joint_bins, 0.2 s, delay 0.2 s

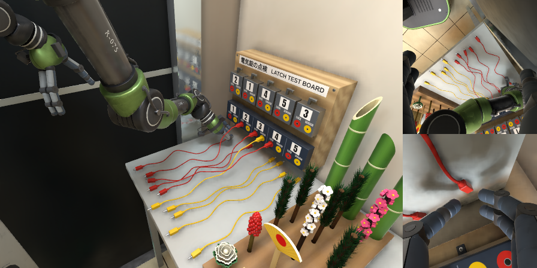R joints 25 16 59 -46 -75 -9, 535 -566 819, 45 -59 -67, 89 33 31, 22, tips 0 -20 146, 12 19 147, -12 19 147. L joints -60 -2 140 -25 -94 -144, 308 -91 1113, 8 -21 -97, 96 -26 14, 126, tips 0 75 145, 12 -74 147, -12 -74 147. Torso joints 727. Base. Camera -282 -404 1370, 83 -4 -56, -5 -100 0

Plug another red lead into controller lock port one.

128 130 121 126 133 131 24 128 130 128 128 127 128 128 127 128 128 128 128 128 128 128 255 128 128 128 128 128 128 128 128 128 128 128 128 128
